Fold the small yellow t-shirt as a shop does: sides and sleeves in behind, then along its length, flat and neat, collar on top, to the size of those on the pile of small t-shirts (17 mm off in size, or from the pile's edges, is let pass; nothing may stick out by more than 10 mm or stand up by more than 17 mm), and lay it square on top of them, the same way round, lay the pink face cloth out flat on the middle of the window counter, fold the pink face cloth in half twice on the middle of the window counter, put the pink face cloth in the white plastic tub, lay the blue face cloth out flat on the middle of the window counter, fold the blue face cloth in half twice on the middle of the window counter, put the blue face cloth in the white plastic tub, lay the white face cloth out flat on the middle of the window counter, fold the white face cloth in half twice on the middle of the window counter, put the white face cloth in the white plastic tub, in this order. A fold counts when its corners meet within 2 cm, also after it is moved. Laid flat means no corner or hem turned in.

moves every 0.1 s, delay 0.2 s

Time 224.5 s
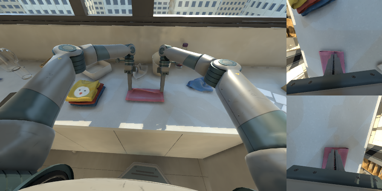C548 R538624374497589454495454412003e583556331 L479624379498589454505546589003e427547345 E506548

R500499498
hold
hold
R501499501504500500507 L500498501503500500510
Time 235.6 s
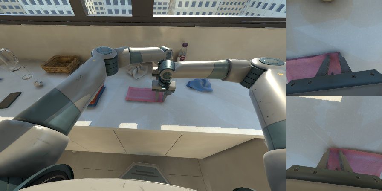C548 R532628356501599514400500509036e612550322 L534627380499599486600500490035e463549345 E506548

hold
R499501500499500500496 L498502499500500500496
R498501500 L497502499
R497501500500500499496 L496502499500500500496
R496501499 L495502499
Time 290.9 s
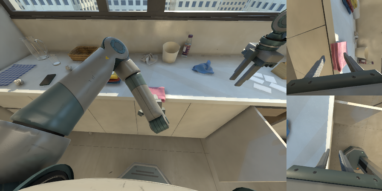C548 R626581348500600500490500401040e658540273 L523629355504551586502414551080e472541342 E506548

L500500520501500500503e495494501
L500499518
L499498515500501500485
L499496509
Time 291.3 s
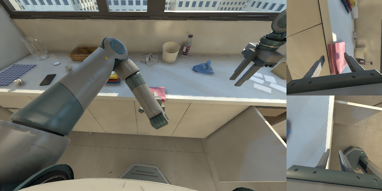C548 R625581348500600500490500401040e658540273 L523630362504549587502413549083e471541343 E506548

L499494502500500499476
L499493496
L499493492500500500485
L499494490
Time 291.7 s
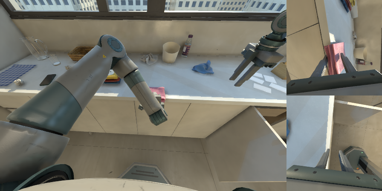C548 R626582347500600500490500401040e658540273 L523629365505549587502413549054e469539343 E506548

L499495490500500500490
L499496491501500500486
L499497494
L499499496
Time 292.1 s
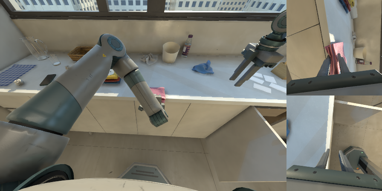C548 R626582347500600500490500401040e658540273 L523627362505549587503413549026e470538343 E506548

hold
hold
hold
L499500498500500500497
L499501497
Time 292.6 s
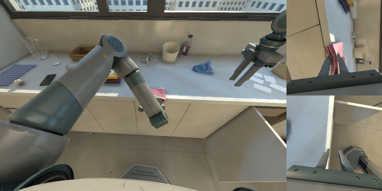C548 R626582348500600500490500401040e658540273 L523627361504548587503412548026e471539343 E506548

L499501497500500499497
hold
L499499499500500500497
hold
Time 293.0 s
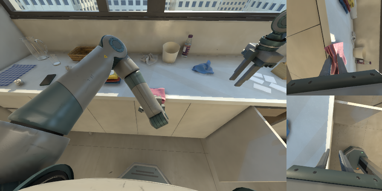C548 R626582348500600500490500401040e658540273 L523627361505548587503412548021e471539343 E506548

L499499499500500500497
hold
L499499499499500500497
hold
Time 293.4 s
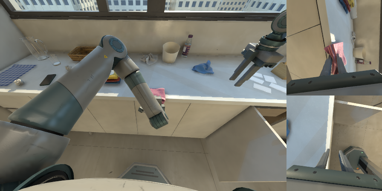C548 R626582348500600500490500401040e658540273 L523627361505548588503412548018e471539343 E506548

L499499499500500500497
hold
L499500499500500500497
hold
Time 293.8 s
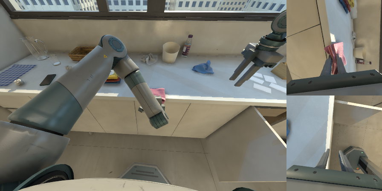C548 R626582348500600500490500401040e658540273 L523627361505548587503412548017e471539343 E506548

L499499499499500500497
L499493500498500500500
L499487502496500500497
L499480504494500500497e485475500
L499476506493500500497e482470499
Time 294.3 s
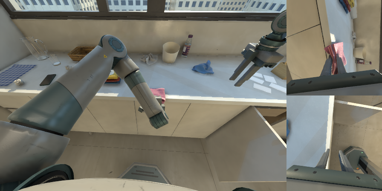C548 R626582348500600500490500401040e658540273 L523627361504549587503413549016e471539343 E506548

L500472508492500500497e477467499
L500471510491500500497e475467498
L499469513490500500497
L498468516489500500497
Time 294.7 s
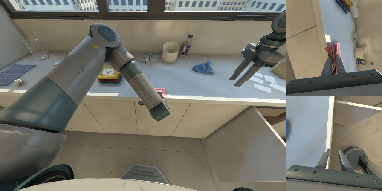C548 R626581347500600500490500401040e658540273 L523620363504555583503417555015e465529343 E506548

L497467518488500500497
L497467519487500500497
L496467519487500500497
L496467518488500500500
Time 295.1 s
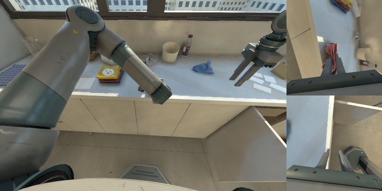C548 R626582348500600500490500401040e658540273 L523610368504565576504424565014e455518341 E506548

L496468516489500500497
L496469514490500500500e482481492
L495471512491500500500
L496472511492500500500
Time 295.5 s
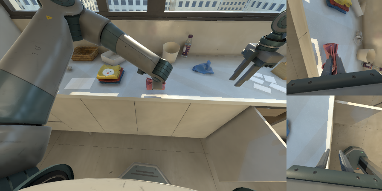C548 R626582347500600500490500401040e658540273 L522599375503576565504435576014e445510339 E506548

L496476509492500500500
L496480508494500500500
L497487504496500500500
hold
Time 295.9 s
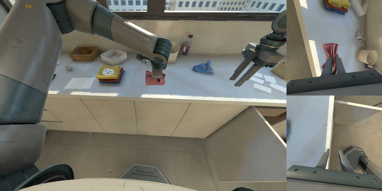C548 R626581347500600500490500401040e658540273 L521590379503582557504443582014e440504337 E506548

hold
hold
hold
hold
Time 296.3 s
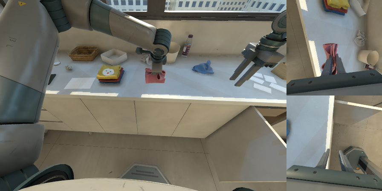C548 R626581347500600500490500401040e658540273 L521587380503584554504446584014e438503336 E506548

hold
hold
L499499499
hold
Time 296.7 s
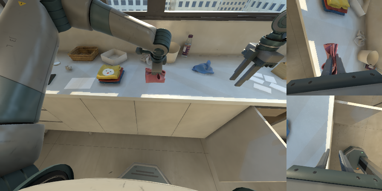C548 R626581347500600500490500401040e658540273 L521587380503584555504445584014e438503336 E506548

hold
B501500500
B506502500
B515505500
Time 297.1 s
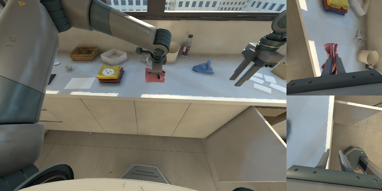C548 R626581347500600500490500401040e658540273 L521587380503584555504445584014e438503336 E506548

L498500501 B525507500
B533510500
B540512500
B545514500
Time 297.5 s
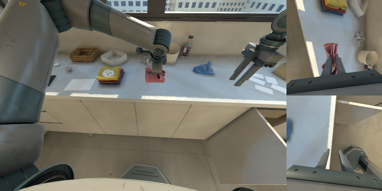C548 R626581348500600500490500401040e658540275 L521586381503584555504445583014e438504338 E506548

B549515500
B552516500
R499498498 B554516500
B554516500
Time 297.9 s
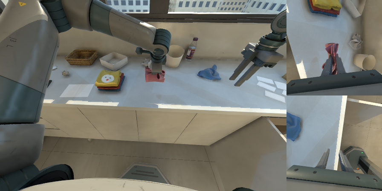C548 R626582348500600500490500401040e658540274 L521587381503584555504445584014e438504336 E506548

B552515500
B548514500
B543513500
B537512500
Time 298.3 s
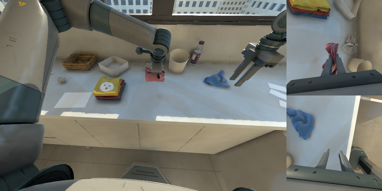C548 R626582347500600500490500401040e658540273 L521587380503584554504446584014e438503336 E506548

B530509500
B522506500
B513504500
hold
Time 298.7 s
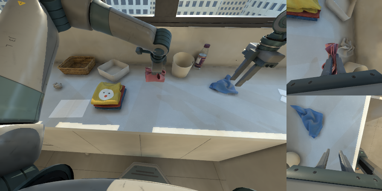C548 R626581347500600500490500401040e659540272 L521587380503584554504445584014e438503335 E506548

hold
hold
hold
hold
